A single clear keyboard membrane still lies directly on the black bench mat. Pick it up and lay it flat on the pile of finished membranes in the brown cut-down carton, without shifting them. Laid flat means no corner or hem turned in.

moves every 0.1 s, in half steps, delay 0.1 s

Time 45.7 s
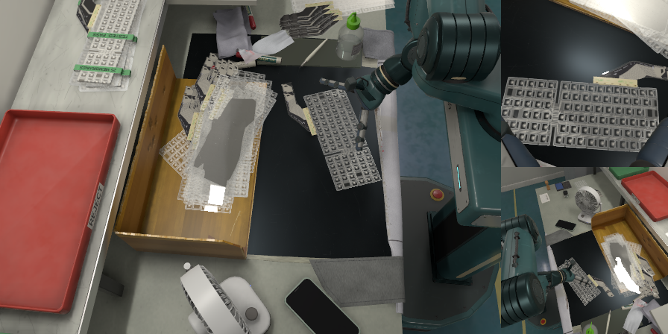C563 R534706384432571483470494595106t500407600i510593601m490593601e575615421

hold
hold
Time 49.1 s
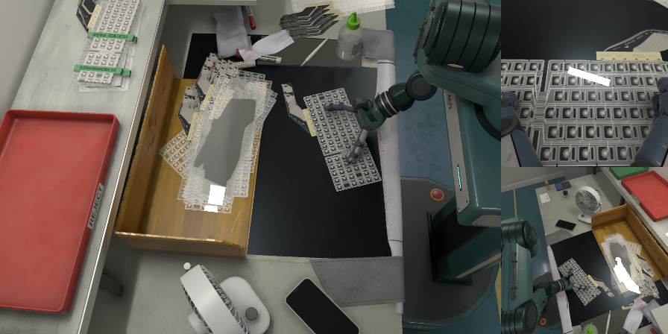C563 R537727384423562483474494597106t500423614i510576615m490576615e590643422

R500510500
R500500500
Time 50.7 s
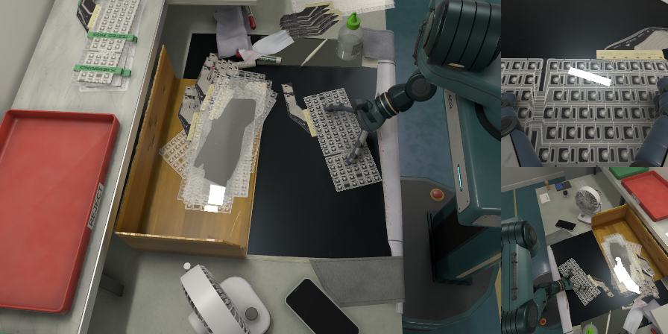C563 R537728384423562483474495596106t500423614i510575616m490577614e589643422

R500506500t500513508m500487508
Rt500514508i500488505m500483508
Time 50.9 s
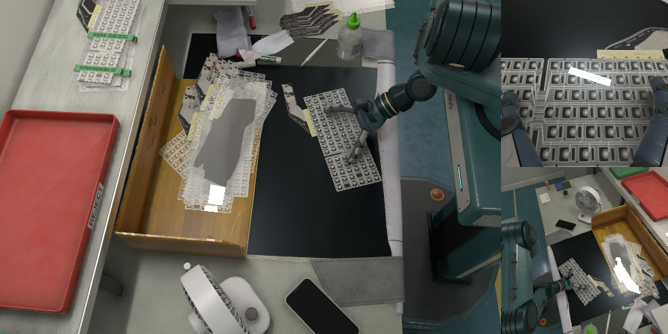C563 R537727384424562483474495596106t500425616i510567621m490577615e589643422

Rt500511506i500498501m500490505
Rt500522509i500488504m500480509
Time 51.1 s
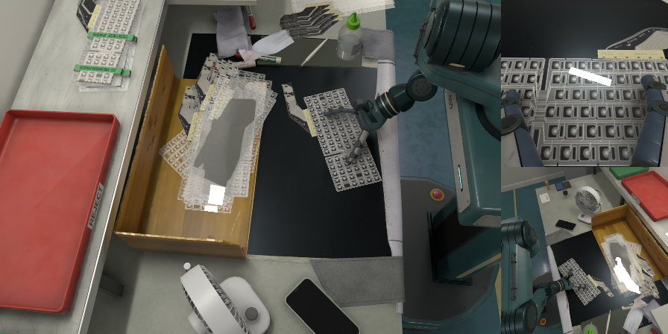C563 R537727384424562482474495596106t500426616i510562623m490575616e589643422

Rt500537511i500477505m500469511
R497506503t500545511i500470506m500463512
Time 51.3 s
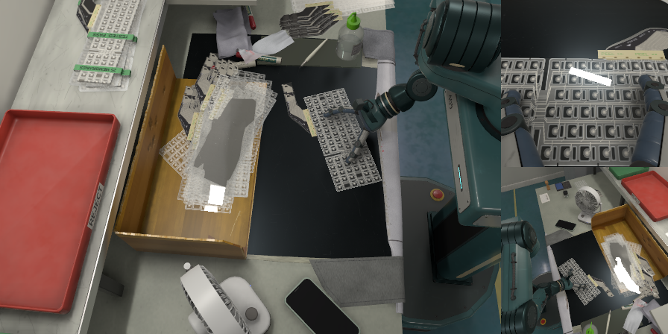C563 R537727384424562482474496596106t500429618i510555625m490573618e590643422

Rt500543509i500476503m500464510
R496510505504500500500t500539505i500484501m500467508
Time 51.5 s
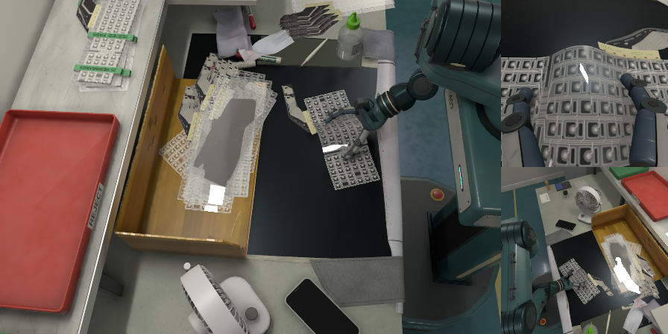C563 R538726384423562482474496596089t500445625i510537628m490561623e590642423

R494510504t500535502i500488499m500468506
R494508504507500499500t500529499i500492498m500472504
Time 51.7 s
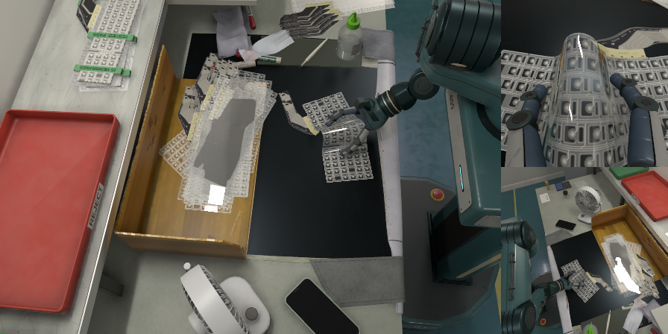C563 R538725384423561482473495596070t500458627i510531628m490554625e590642423

R494508504t500522496i500490494m500470499
R497508503503500499500t500515493i500495495m500477497
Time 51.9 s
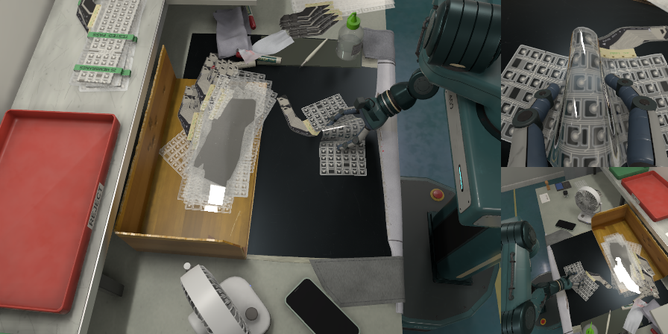C563 R537725384423562484474493596050t500472626i510526626m490547627e590641422

R496508498t500502495i500501496m500483496
Rt500510495i500489497m500472496
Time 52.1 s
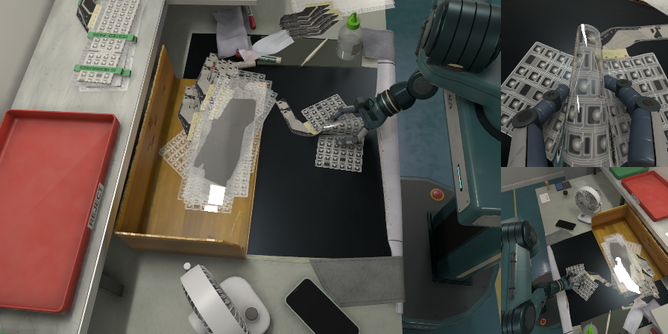C563 R537726385423562484473492596041t500477622i510524623m490541625e590642422

Rt500506497i500491498m500476497
Rt500506499i500492499m500478498
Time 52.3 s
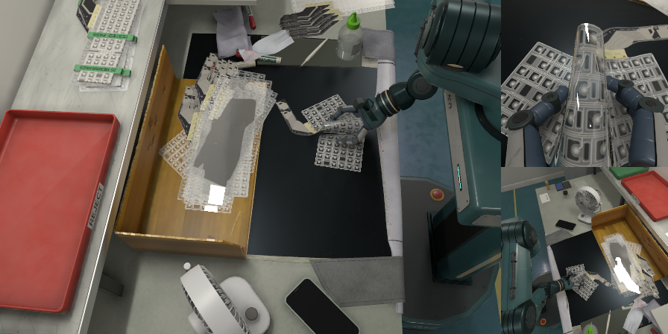C563 R537726385423562484473491596033t500480621i510520622m490536624e590642422

Rt500500501i500498500m500484498
Rt500498501i500501501m500487499
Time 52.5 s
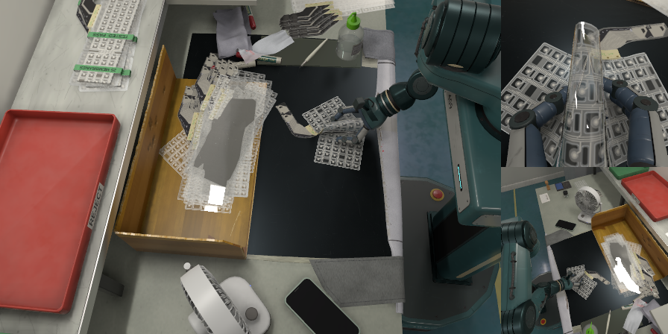C563 R537726385423562484473491596031t500481621i510518622m490534623e590642422

Rt500498500m500488499
R500504496498498499500t500494501i500506501m500492500
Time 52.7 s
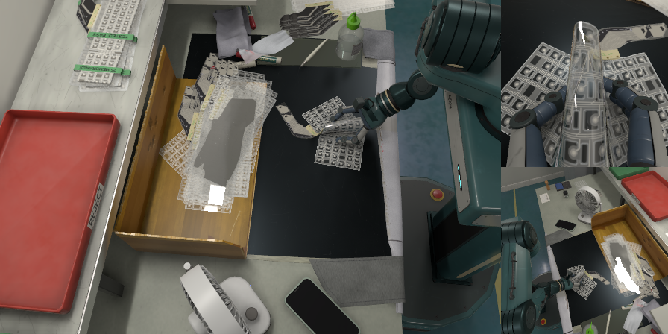C563 R537726385423562484473491596033t500479621i510519623m490534623e590642422

R500502496501496498500t500490501i500511501m500497500
R500498496503496499500t500489501i500513500m500499500
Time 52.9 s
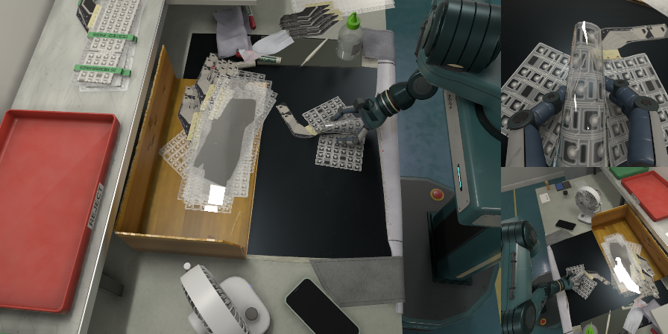C563 R537725384423562484472490596039t500475622i510523623m490533624e590641422

R499492497t500490500i500511499
R500488500502498501500t500493500i500506500
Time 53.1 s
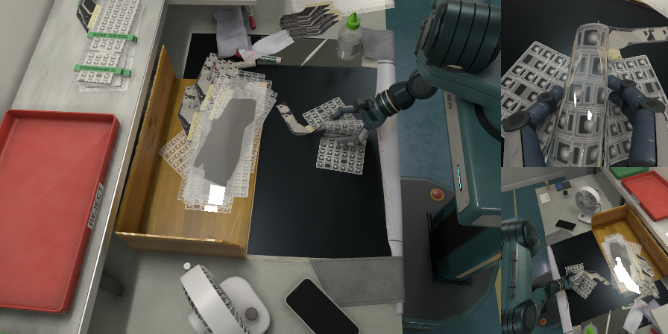C563 R537725384423562484471489595050t500467622i510531623m490534623e590640422

R501482498i500502500
R501472498498500499500m500498499
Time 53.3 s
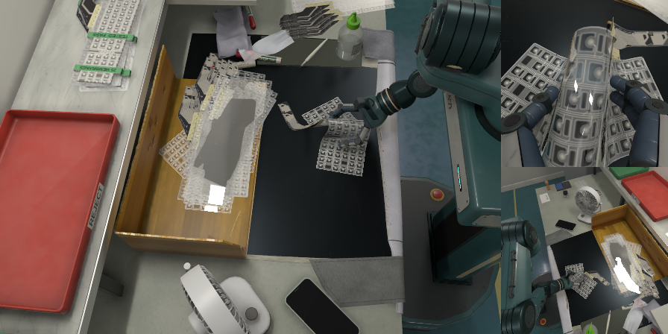C563 R537723384423562484471488595055t500464622i510533623m490534623e590639422

R498458499496502500500t500503500i500498500
R496440498494502499500t500508499i500495499m500495499
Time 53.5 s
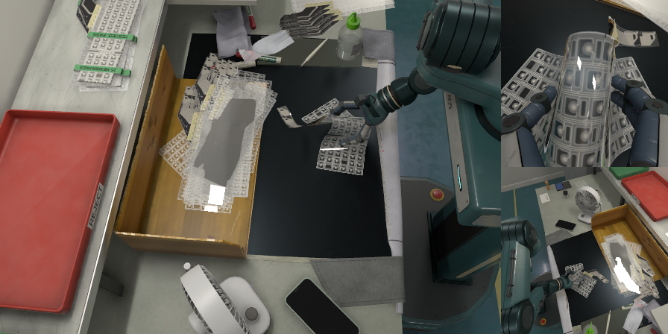C563 R537718384424562483471490595056t500463622i510533623m490534623e590635423

R496422500494504499500t500512499i500492499m500493500
R491408500492506499500m500493500
